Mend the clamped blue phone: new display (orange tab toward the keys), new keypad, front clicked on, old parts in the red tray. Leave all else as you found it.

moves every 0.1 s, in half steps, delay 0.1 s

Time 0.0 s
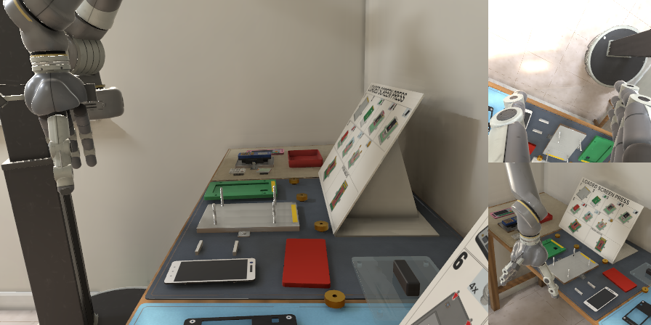C514 R418540416500600500467500594152t500408676i530590678m500590678r470590678e442414493

hold
Ri500503499r500503499
Ri500513494r500513494
Ri500520490r500520490
Ri500528482r500528482
Ri500522485r500522485
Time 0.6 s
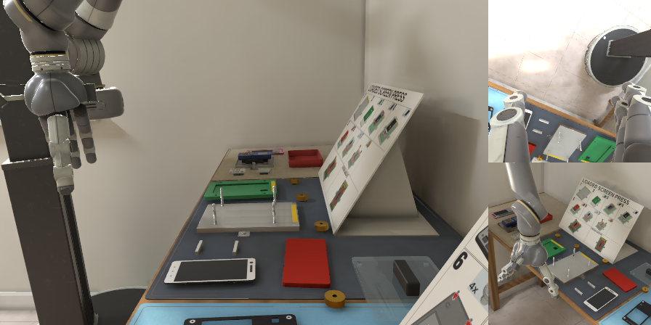C514 R417540416500600500467500594152t500408676i530605671m500590678r470605671e442414493

Ri500515489r500515489
Ri500507494r500507494
hold
Rt500501500m500499500
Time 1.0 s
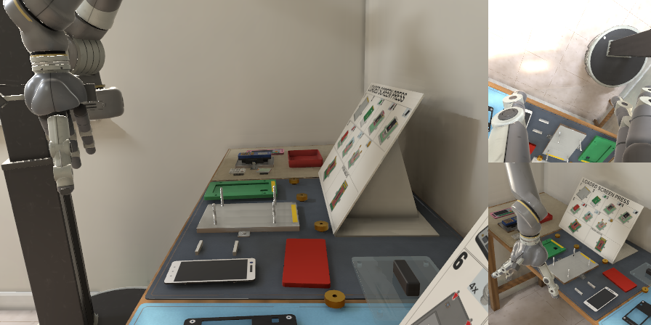C514 R417540416500600500467500594152t500407676i530623659m500590678r470623659e442414493

Rt500509500m500491500
Rt500512500m500488500
R500498500t500511500m500489500
Rt500509499m500491499
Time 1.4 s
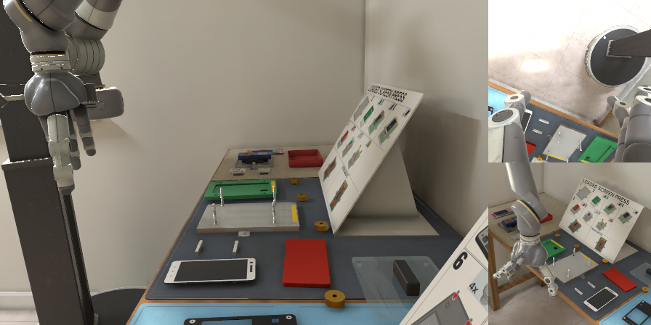C514 R417540416500600500467500594140t500417677i530620661m500580679r470620661e442414493

Rt500507499m500496499
Rt500501500m500497500
Rt500499500m500499500
Rt500501500
Rt500501500m500496500
Rt500507501i500502498m500487501r500502498
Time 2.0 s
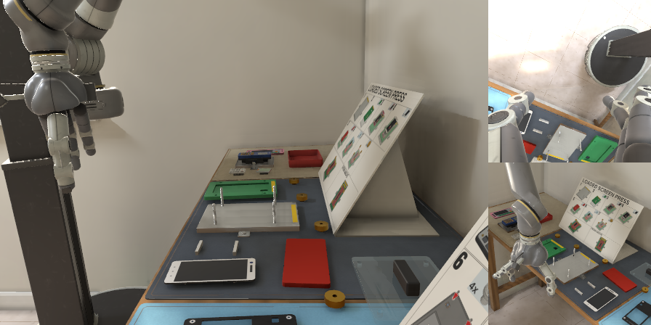C514 R417540416500600500467500594128t500422676i530620661m500573678r470620661e442414493

Rt500502500i500504496m500496501r500504496
Ri500503497m500504500r500503497
Rt500499499i500503497r500503497
hold
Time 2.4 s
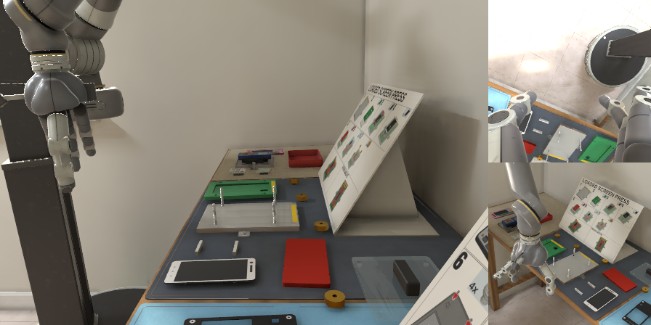C514 R417540416500600500467500594118t500426677i530619662m500568679r470619662e442414493

Ri500506494r500506494
hold
R504502499498500498500
R507504495495502497500
R513504492493504497500
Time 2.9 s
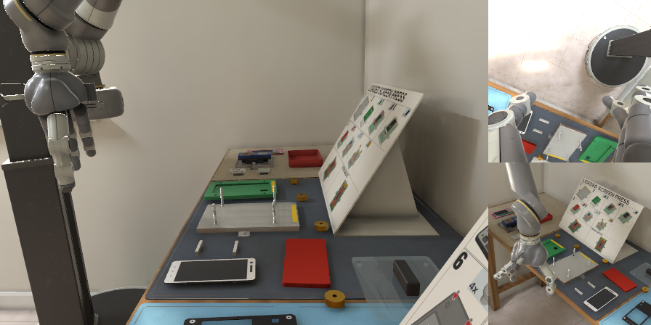C514 R418540415501600499467501594124t500425676i530618662m500573678r470618662e442414493

R518504489493504495500
R522506486491506493500
R526506484487508492500e491488506
R528506483484510490500e487486506
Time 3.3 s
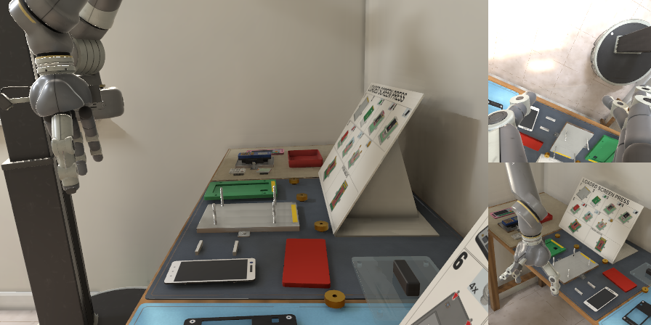C514 R422541413504600494471507595124t500425676i530619662m500573678r470619662e442413493

R527504481482510491500e489488508
R529502479482512491500e489488510
R531500479480516489500e489486510
R531500481480518489500e490486512
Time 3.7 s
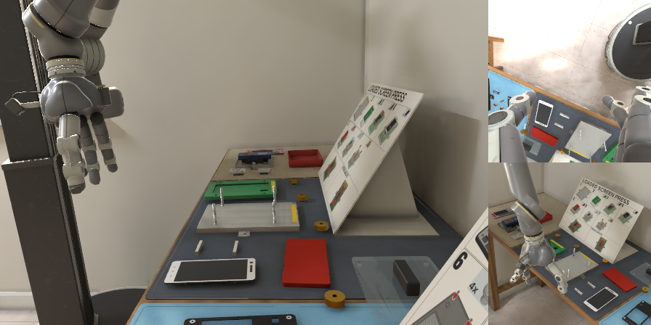C514 R428542408510598480480521596124t500425676i530619662m500573678r470619662e439411495

R530498483478518491500e488486512
R532496485479518493500e488484514
R537494492481520493500e488484516
R546492499480520491500e489486520
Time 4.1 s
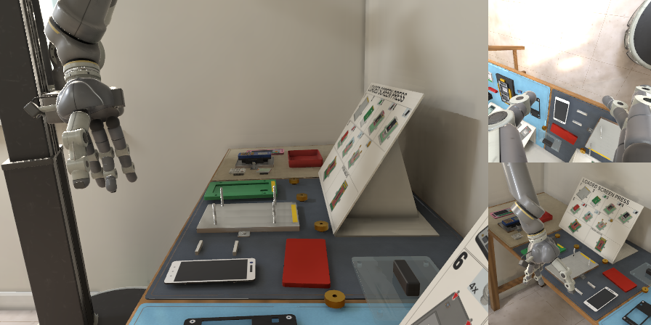C514 R435542403512592464495537593124t500425676i530619662m500573678r470619662e437408498

R558492509480520491500e492486526
R575492524485518492500e495486531
R596490545489516492500e498486537
R614492567492512491500e501488542
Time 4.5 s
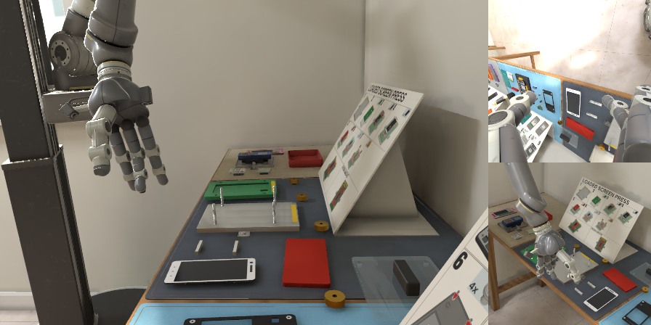C514 R448540405511586450512549586124t500425676i530619662m500573678r470619662e435405503

R624496589497510492500e503490544
R625500611503506491500e503492546
R621502632507502493500e502492548
R613504650511500494500e499494547
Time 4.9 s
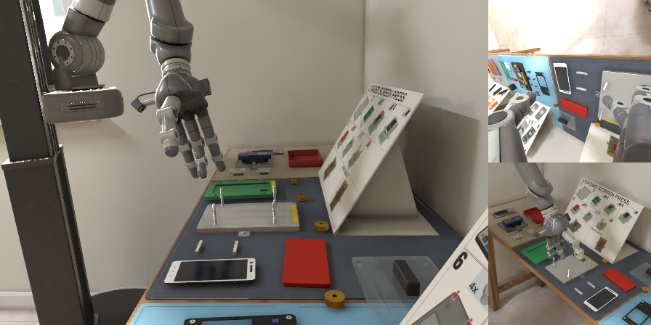C514 R475539424513584447522550584124t500425676i530619662m500573678r470619662e436403513

R600506666515500495500e497494543
R583506677520500499500e494492539
R566506684523498502500e492492538
R548506687525496504500e491494534
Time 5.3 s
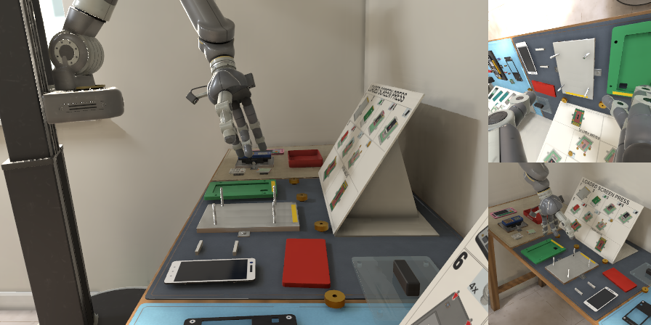C514 R498540461515588456525540588124t500425676i530619662m500573678r470619662e436401524

R530504688525494506500e489494530
R515500682526494508500e488494528
R504496674526494508500e490494524
R494496663524494510500e489494522
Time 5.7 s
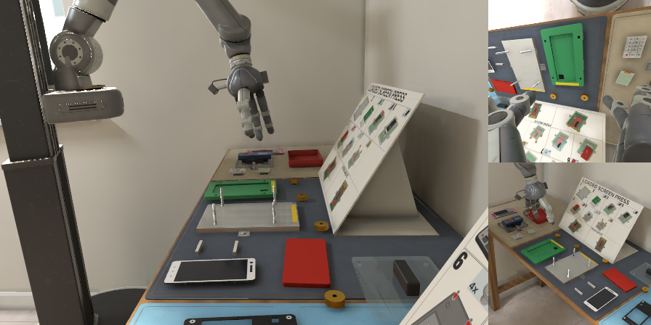C514 R505541503512595473520525595124t500425676i530619662m500573678r470619662e434400532

R486494650522492511500e491496520
R481492635522492511500e490496516
R476490615520494509500
R477490595515496508500
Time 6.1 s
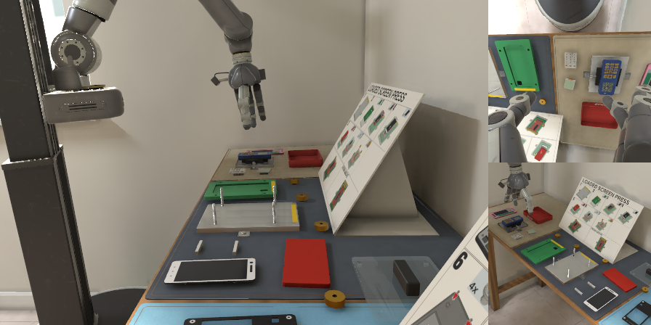C514 R503540538506599489513510599124t500425676i530619662m500573678r470619662e431399538

R482492574513496508500
R486494553511496506500
R491496530507498503500
R496496513
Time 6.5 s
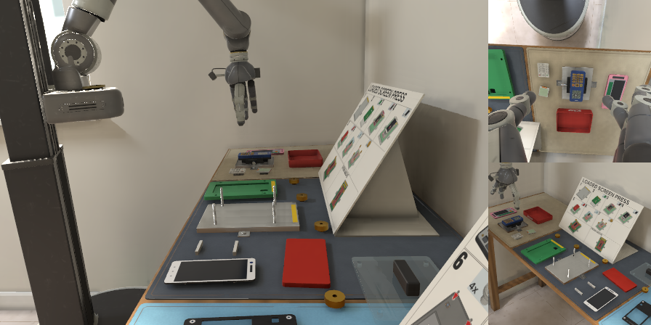C514 R498538556501600499510501600124t500425676i530619662m500573678r470619662e430398540

hold
hold
hold
hold
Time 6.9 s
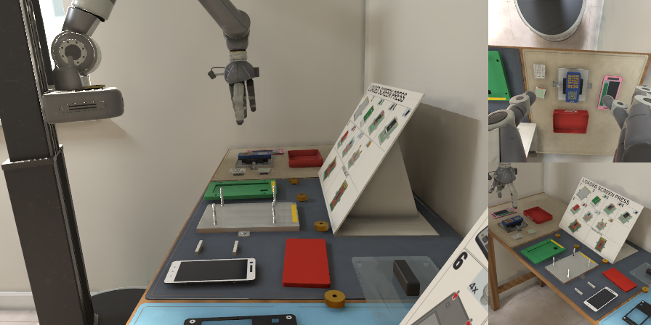C514 R497537558500600500510500600124t500425676i530619662m500573678r470619662e430398540

R502504500
R502510500500494500500
R506524501500476500500
R511534504500456500500
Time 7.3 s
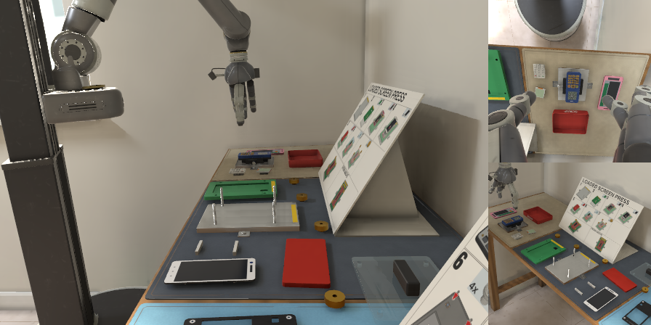C514 R498538558500600500508500600124t500425676i530619662m500573678r470619662e431399540

R513538504502440500500e536522494
R513536504502430500500
R512534502500426500500
R512534502500426500500
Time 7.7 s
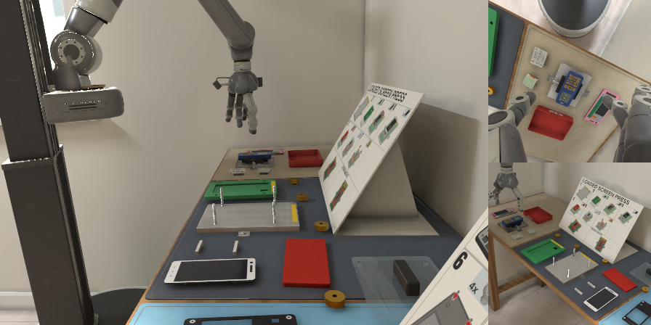C514 R500546559500600501464499593124t500425676i530619662m500573678r470619662e438403538

R511534504502428500500
R511534504502428500500
R511534502502426500500
R511534504500428500500
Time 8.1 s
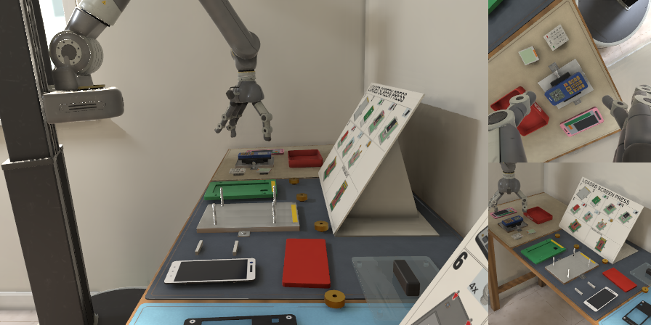C514 R503554560499600501419499559124t500425676i530619662m500573678r470619662e446409533

R513536504500438500500
R513536504500450500500
R509526503500470500500
R504512501
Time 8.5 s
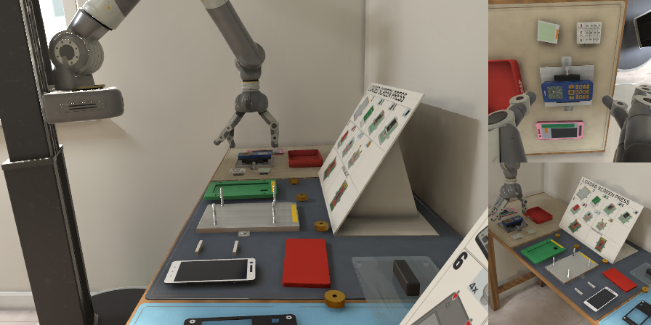C514 R505562560498600500401498513124t500425676i530619662m500573678r470619662e453416530

R500504500
hold
R500500500
hold
hold
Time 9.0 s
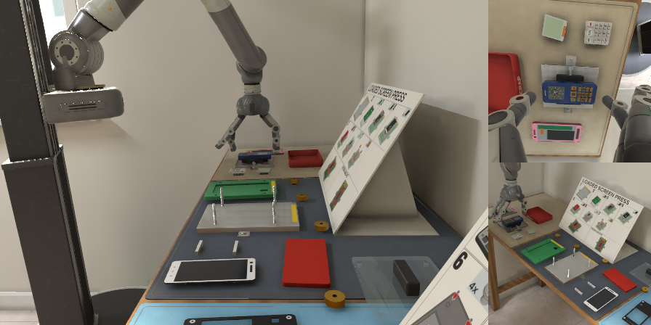C514 R506564561498600500400498509124t500425676i530619662m500573678r470619662e454417530

R500502500
R498508500
R498518500
R498528500
R498526500
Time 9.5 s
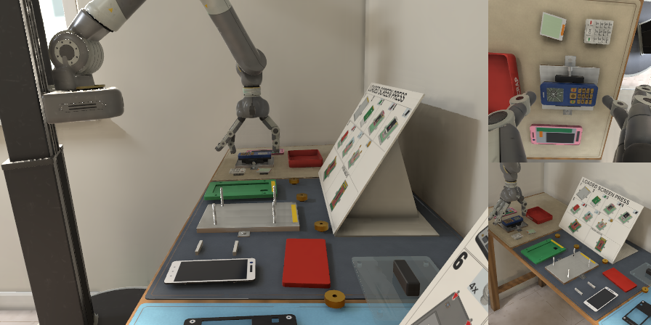C514 R506567561498600500400498509124t500425676i530619662m500573678r470619662e455418530

R498518500
R500508500
R500504500
hold
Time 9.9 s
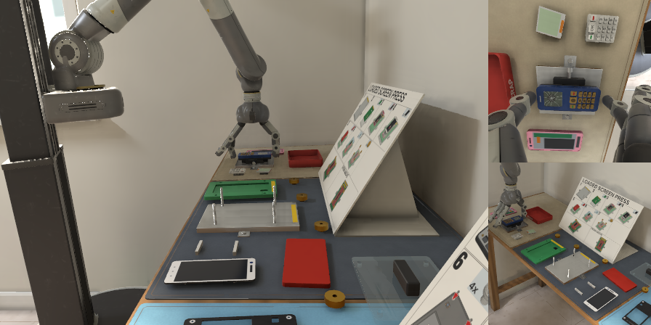C514 R506570561498600500400498509124t500425676i530619662m500573678r470619662e457421531

hold
Rt500505500m500497500
Rt500513500m500489500
Rm500489500
Rt500504501m500489500
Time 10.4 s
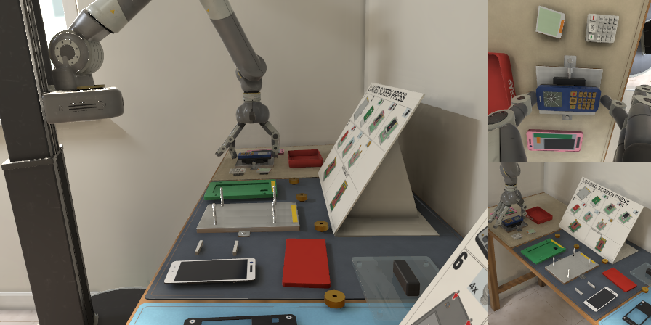C514 R506570561498600500400498509113t500431676i530619662m500567678r470619662e457421531

Rt500497501m500498500
Rt500503501i500504497m500491501r500504497
Rt500510501i500499500m500485500r500499500
Rt500513501i500495504m500483500r500495504
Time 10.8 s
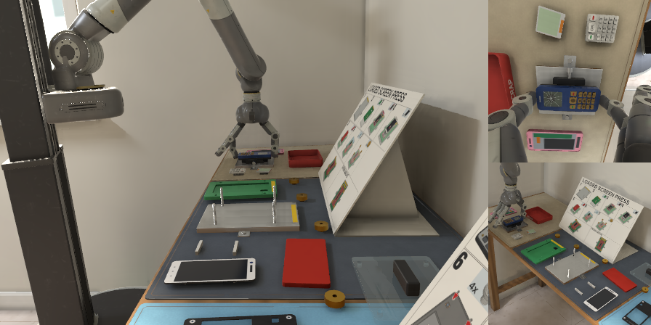C514 R505570561498600500400498509110t500430676i530620661m500563678r470620661e457421531

Rt500515501i500492506m500480500r500492506
Ri500492506r500492506
R500496500i500492505r500492505
R500492500i500492505r500492505
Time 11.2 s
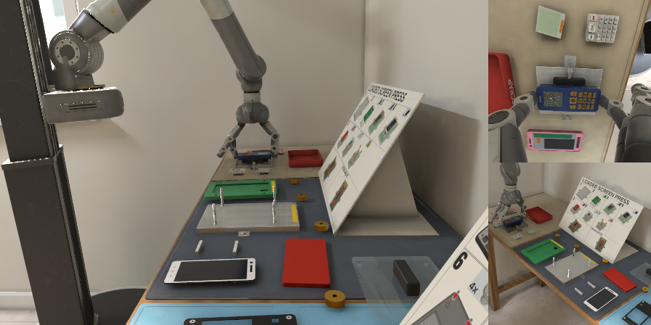C514 R506570561498600500400498509108t500431676i530612667m500563678r470612667e457421531

R500484500i500492505r500492505
R500474500i500492505r500492505
R500472498
R500482500
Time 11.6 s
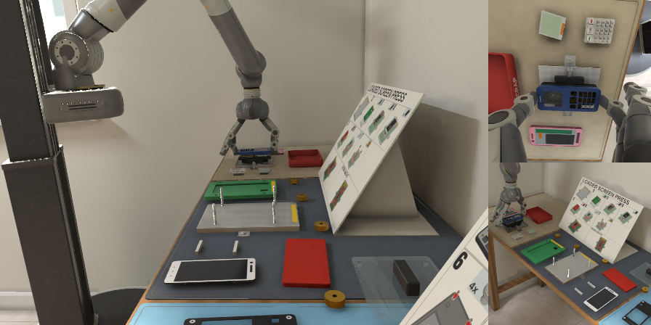C514 R506566561498600500400499509108t500431676i530602673m500563678r470602673e456419530

R500490500
R500496500
hold
hold
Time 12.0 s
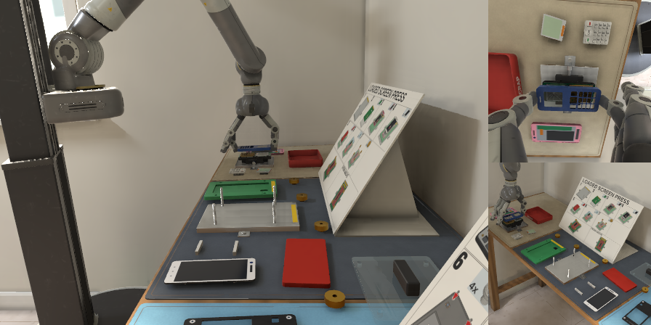C514 R506564561498600500400498509108t500431676i530600674m500563678r470600674e454417530

hold
R502498502t500512501i500499500m500482500r500499500
R507498505t500510501m500485500
R521498515500504500500t500508500i500499500m500487500r500499500
R536500524500508500500t500507500i500497501m500489500r500497501e513518518
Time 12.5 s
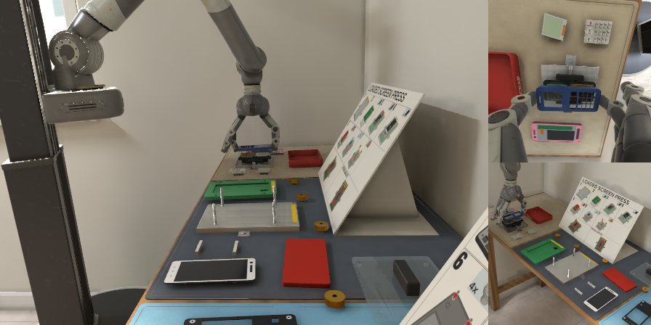C514 R506564561498600500400498509108t500431676i530599675m500563678r470599675e455418530

R557500537500520500500m500490500e521528529
R570500547502534500500t500506500m500491500e528538536
R580500554502542500500i500500499m500492500r500500499
R582502554500546498500i500502499r500502499
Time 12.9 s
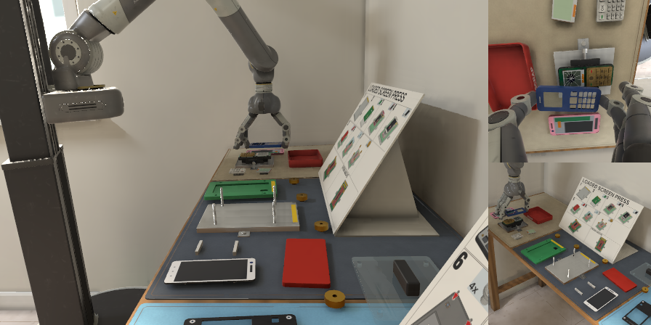C514 R518564569498600501403498525109t500431676i530596676m500563678r470596676e459424536

R582500554500546498500t500505501i500504498r500504498
R580500556500546498500i500505498r500505498
R582500554500546498500i500504498r500504498
R578502554502544498500i500503498m500493501r500503498
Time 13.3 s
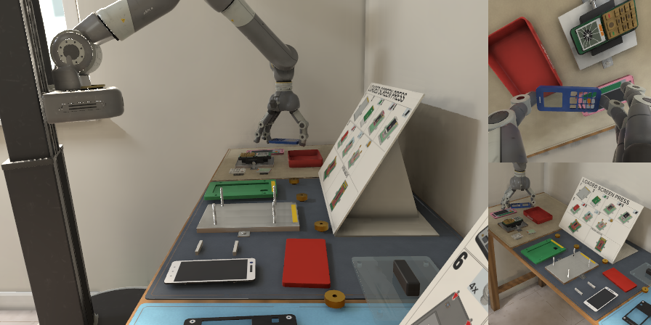C514 R537564581498600501418498558110t500430676i530600674m500563678r470600674e466437546

R566512546502532498500i500503499r500503499
R552524534500520498500i500502499r500502499
R534538521i500502499r500502499
R518544511502502498500
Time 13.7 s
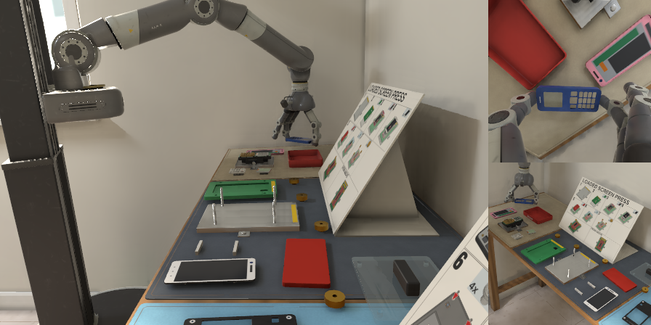C514 R551567591498600502436498577110t500431676i530604672m500564678r470604672e471454555

R509536503
R504524499
R500512500500500498500
R500506500t500504500m500494500
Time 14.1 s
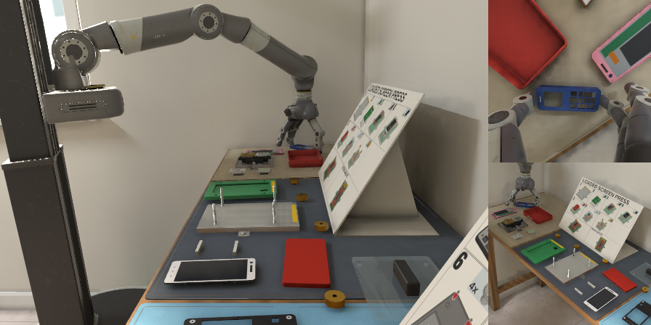C514 R554575593499600502437498578110t500431676i530604671m500564678r470604671e473463556

Rt500501500m500498500
R500502498t500499500m500501500
Rt500497500m500502500
Rt500496500m500503500
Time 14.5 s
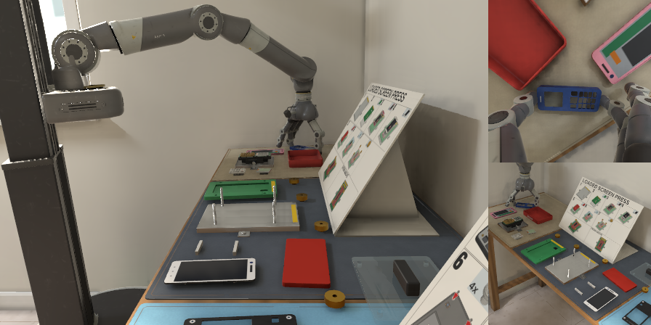C514 R554575593500600502437499578111t500431676i530604671m500565678r470604671e473463557

Rt500494500m500504500
Rt500489500i500510494m500509500r500510494
Rt500488499i500514491r500514491
Rt500489499i500515489r500515489
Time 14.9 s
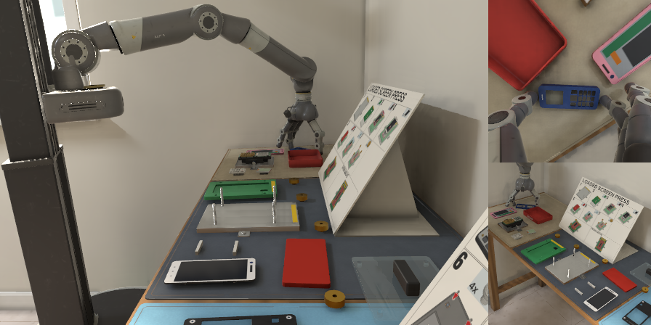C514 R554575592500600502437499578121t500425676i530606670m500570678r470606671e473463556

Rt500492499i500511491r500511491
Rt500495499i500507494r500507494
Rt500498499i500505496r500505496
Rt500500499m500501500
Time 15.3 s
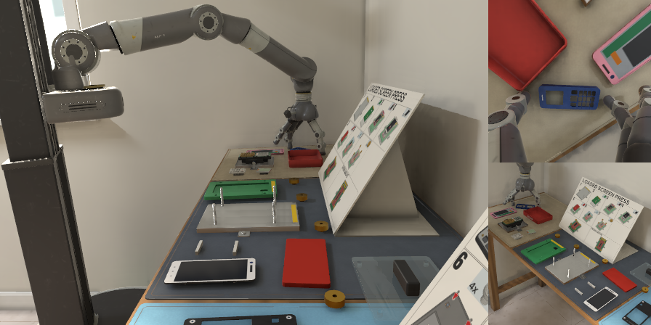C514 R554575592500600502437498578137t500415675i530622659m500575678r470622659e473463556

Rt500501500
Rt500504501
Rt500505501
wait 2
Rt500503501
R500498500
R500492500
R500486500
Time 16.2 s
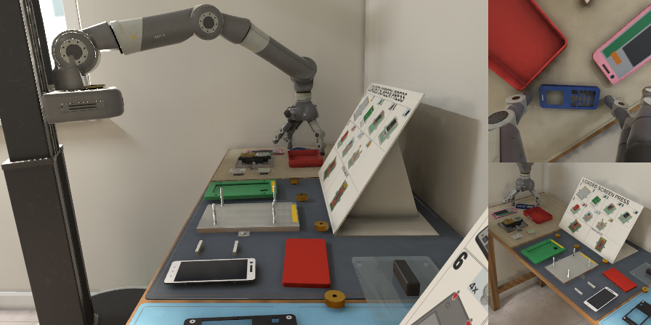C514 R554575592500600502437498578133t500419676i530625657m500576678r470625657e473463556

R498478500t500502500
R498470498t500504500m500497500
R495462495t500511500m500489500
R488462490t500511500m500489500
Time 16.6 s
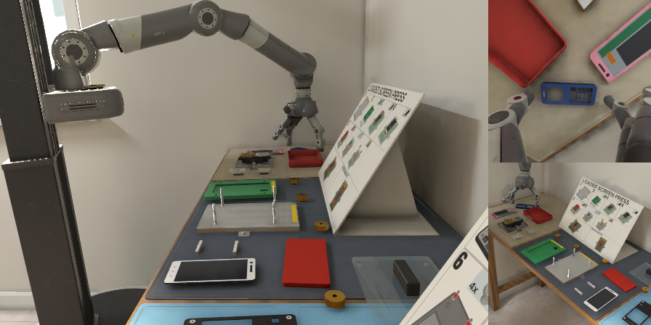C514 R554570592500600502437498578130t500422676i530625657m500575678r470625657e472459556

R484466486500504500500m500489500
R477476481500508500500t500506500m500489500
R468484475500514502500t500505500m500489500
R461490470498520502500t500506500m500489500
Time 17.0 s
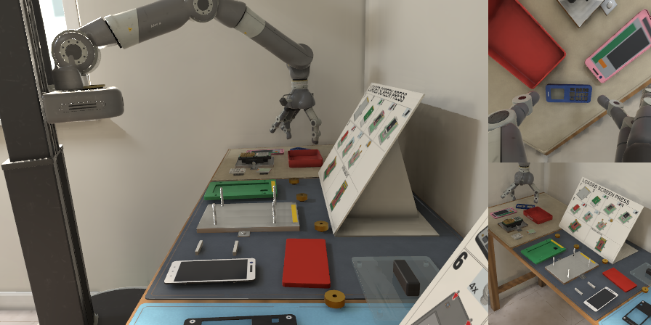C514 R550563589500600502439498580107t500432676i530625657m500562678r470625657e469449553

R456496467498526500500t500508500m500488500
R453498463498530500500t500509500m500488495
R451498459500532502500t500509500m500488490
R451500459500532502500t500509500m500487483
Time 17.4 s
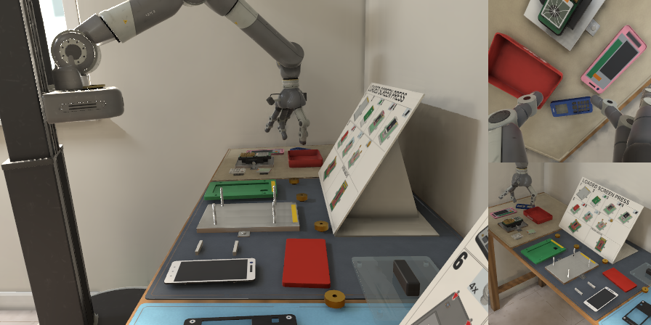C514 R540562582500600501456499590085t500439676i530625657m500547677r470625657e465437550

R449500462498532500500t500509499m500489486
R450500464498532500500t500509498m500491492
R449498462498532502500t500511490m500497497
R451500459498532502500t500512486m500497500
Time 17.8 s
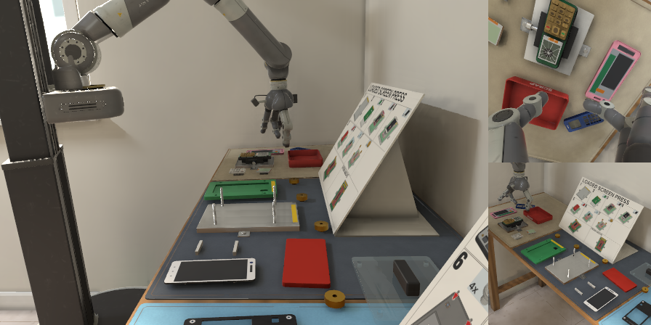C514 R529562574501600501480499598060t500449676i530625657m500532661r470625657e460427548

R453500463500530502500t500512484
R454500465500526502500t500511489m500499500
R460502468498518500500t500503500i500498501m500497499r500499501
R465504473498512500500t500495504i500500499m500500499r500500499
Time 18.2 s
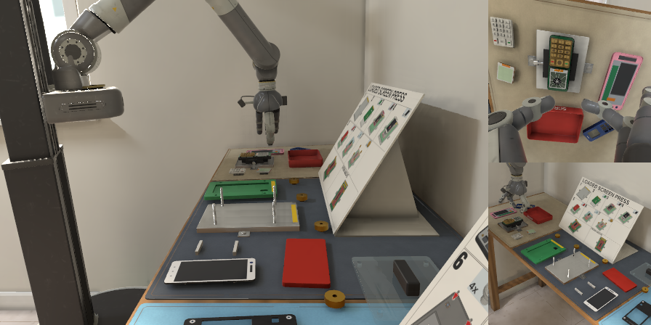C514 R518562565500600501503499600042t500465659i530625657m500530660r470625657e455420546

R475506482t500499499i500501499r500500499
R486508488t500502497m500501500r500501499
R493512495
R498514500t500503499
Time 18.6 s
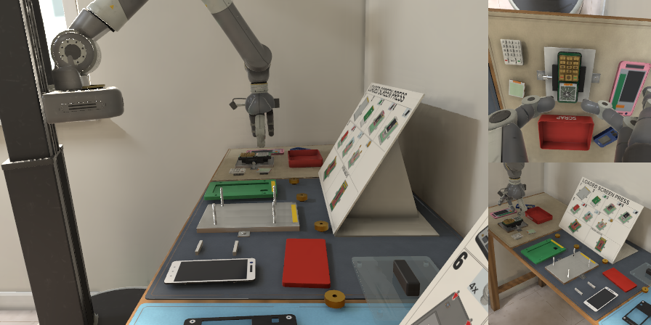C514 R513564561500600500509500600042t500464659i530625656m500529660r470624657e453417545

R500508500
R500502500500502500500t500502500
hold
R500502500
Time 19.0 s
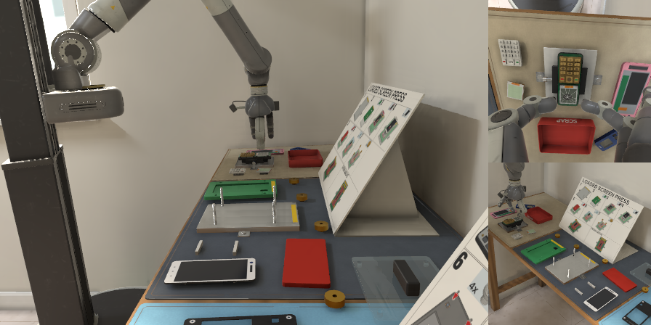C514 R512565560500600500509500600039t500467658i530625656m500529660r470625656e454418545

hold
hold
hold
R500502500
R500506500
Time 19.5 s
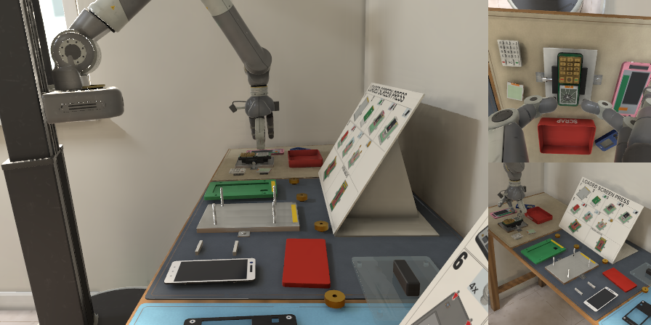C514 R512566560500600500510500600038t500468658i530625656m500529660r470625656e454419545

R500518500500498500500e508512509
R502528500
R502526500
R500518498
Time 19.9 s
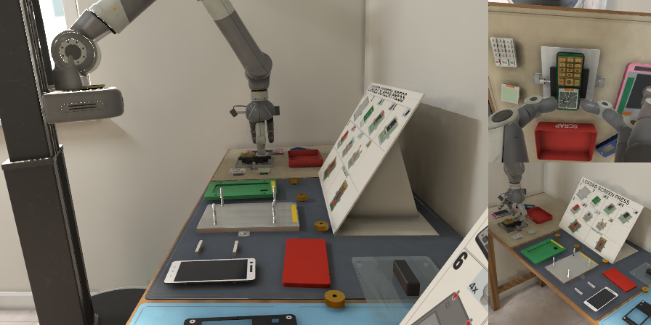C514 R513570561500600500509500600038t500468658i530625656m500529660r470625656e455421546

R498510498
hold
hold
R500500500t500504500m500496501
Rt500512500m500489501
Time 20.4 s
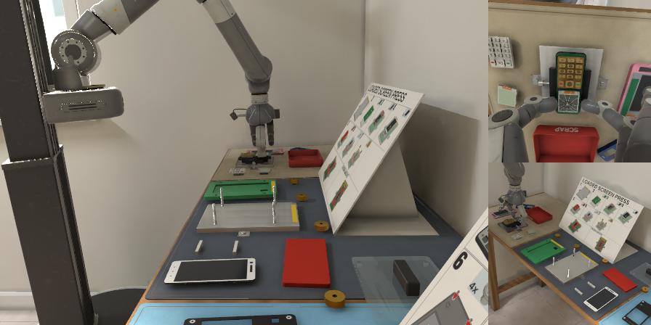C514 R513572560500600500509500600038t500468658i530625656m500529660r470625656e457423546

Rt500502499i500498502m500497499r500498502
Rt500503498i500493506m500495497r500493506
Ri500493506r500493506
Rt500503498i500492506m500494497r500492506
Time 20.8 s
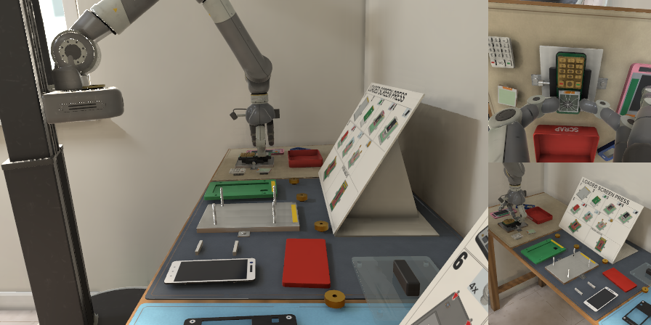C514 R513572560500600500509500600031t500472658i530623658m500526660r470623658e457423546

R500496500i500492506r500492506
R500490500t500504499i500492506r500492506
R500482500i500492505m500496499r500492505
R500474500i500492505m500496499r500492505
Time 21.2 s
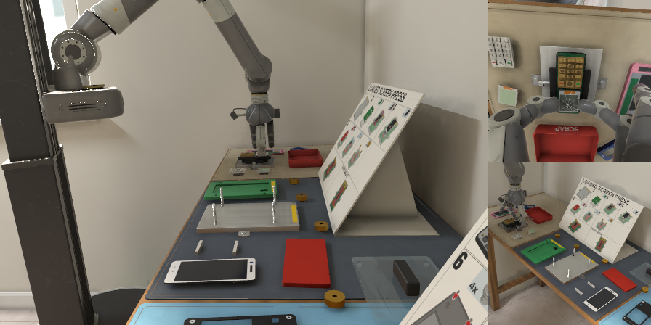C514 R513571560500600500509500600028t500472657i530613666m500524659r470613666e456422546

R500470500t500504499i500492505m500495499r500492505
R500476500i500492505r500492505
R500488500i500492505m500494498r500492505
Rt500504498i500493504r500493503
